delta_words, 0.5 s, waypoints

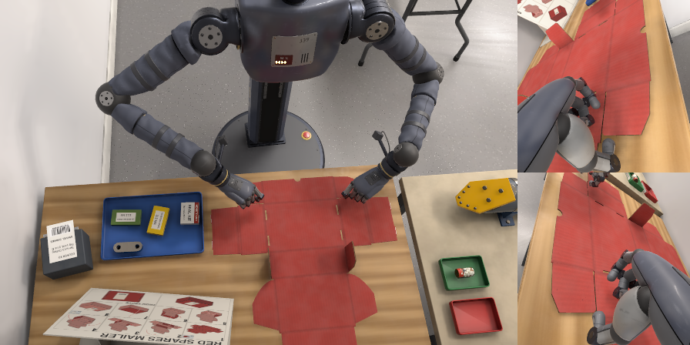R 7 1345 521, 9 100 -3, 94 -9 -34, 29, tips 16 16 107, 16 78 107, 6 44 74, -10 41 66, -22 40 60. L 367 1372 553, -8 100 -4, 86 9 50, 29, tips 16 -16 107, 16 -78 107, 6 -43 74, -10 -41 66, -22 -40 60. Base. Camera 1383, 3 91 41, 100 -4 0

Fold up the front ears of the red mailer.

R right 1 down 42 tipaway 0 open 1t500500500i500500500m500499500r500500500l501500500 L down 14 tipaway 0 open 1t500500500i500500500m500501500r500500500l500500500 B500500500
